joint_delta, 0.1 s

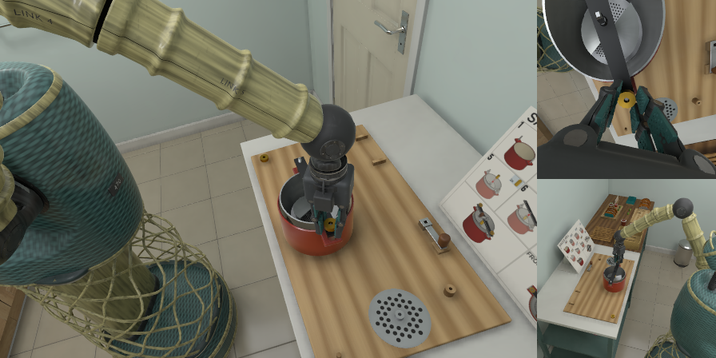R joints 148 -4 10 102 -3 -46 115, 739 -101 177, 0 0 -100, 98 -20 0, 25. Torso joints 610. Camera 758 -512 747, -21 67 -72, 98 13 -16

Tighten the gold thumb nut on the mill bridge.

R500502504501502500499492
